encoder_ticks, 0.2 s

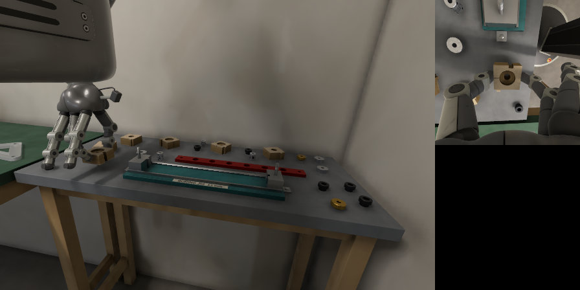R joints -4 57 48 128 -90 55 -100, 321 254 56, -1 -16 -99, -96 -27 5, 49, tips 0 -38 175, 30 112 167, 0 35 177, -30 112 167. Torso joints 916. Base. Camera 15 -262 268, 85 41 -33, 45 -89 5
1999,2693,2593,3503,1019,2673,914,49,0,-38,175,30,112,167,0,35,177,-30,112,167,916,0,0,2048

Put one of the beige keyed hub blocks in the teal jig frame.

2053,2678,2624,3506,1077,2683,1033,34,0,-12,168,30,103,172,0,-3,164,-30,103,172,917,0,0,2048
